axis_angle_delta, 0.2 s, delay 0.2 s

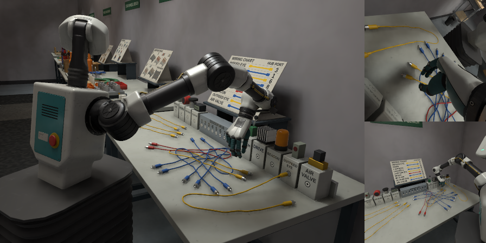R 477 -432 86, 15 -3 -99, -97 19 -15, 24, tips 14 27 125, 24 66 125, 7 66 125, -10 40 66, -21 39 60. Base. Camera -526 -777 522, 81 51 -29, 54 -84 3

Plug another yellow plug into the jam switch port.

position: -0.3 -1.1 -2.6; rotation: 0.83 -0.37 0.41 0.2; gripper: 2.4; thumb: 0.0 0.0 0.0; index: 0.0 0.0 0.0; ring: 0.0 0.0 0.0; little: -0.1 0.0 -0.1
base: 0.0 0.0 0.0
